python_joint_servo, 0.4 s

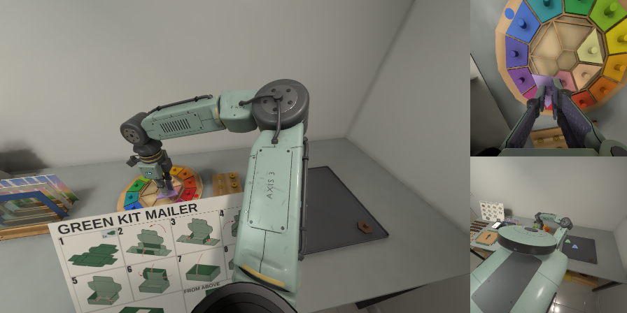R joints 14 122 -100 106 119 -74 172, 591 307 884, 0 0 -100, 100 6 0, 10. Torso joints 614. Base. Camera 240 11 1354, 76 10 -64, 12 -99 0
arm.servo_j([0.237, 2.122, -1.741, 1.857, 2.078, -1.284, 3.005])
arm.gripper.move(0.010)
torso.move(0.614)
base.move(0.000, 0.000, 0.000)

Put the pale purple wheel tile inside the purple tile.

arm.servo_j([0.147, 2.112, -1.781, 1.830, 2.060, -1.262, 3.013])
arm.gripper.move(0.000)
